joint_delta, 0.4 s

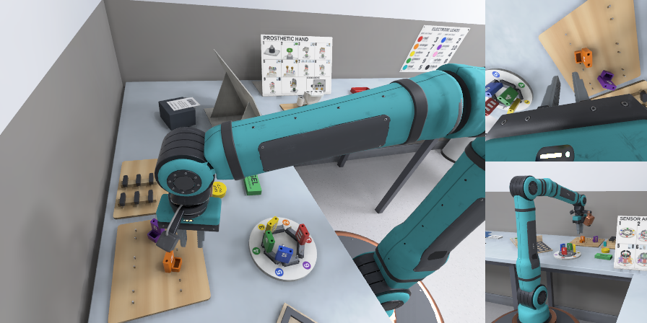R joints 22 -4 112 0 71 95, 565 -205 878, 0 0 -100, 89 -45 0, 24. Camera 639 74 1353, -40 -65 -65, -89 44 10

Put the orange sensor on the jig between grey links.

R493556463503482541500
